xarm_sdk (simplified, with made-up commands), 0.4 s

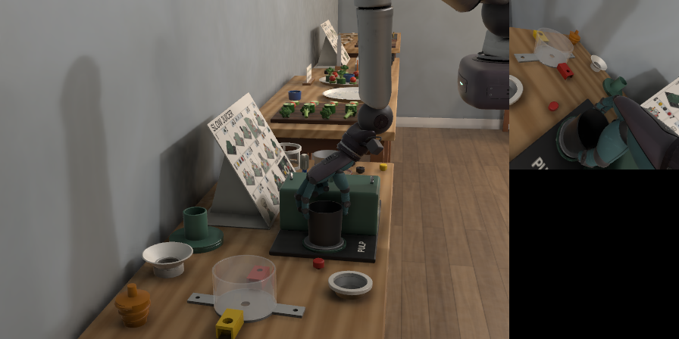R 437 179 94, 0 0 -100, 95 33 0, 71, tips 15 3 124, 24 89 125, 6 89 125, -10 42 56, -22 41 51. Base. Camera 275 1449 603, 23 -92 -30, -97 -24 -3
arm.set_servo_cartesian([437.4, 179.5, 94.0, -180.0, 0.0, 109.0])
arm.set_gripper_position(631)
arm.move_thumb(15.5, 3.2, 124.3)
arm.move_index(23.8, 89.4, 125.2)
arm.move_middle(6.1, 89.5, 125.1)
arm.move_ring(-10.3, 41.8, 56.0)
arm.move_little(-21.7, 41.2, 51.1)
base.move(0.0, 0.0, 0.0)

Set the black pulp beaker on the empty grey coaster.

arm.set_servo_cartesian([437.0, 179.4, 93.3, -180.0, 0.0, 109.0])
arm.set_gripper_position(783)
arm.move_thumb(15.6, -7.7, 124.2)
arm.move_index(24.0, 101.8, 124.7)
arm.move_middle(6.1, 101.6, 125.1)
arm.move_ring(-10.0, 40.7, 58.1)
arm.move_little(-21.3, 41.4, 52.2)
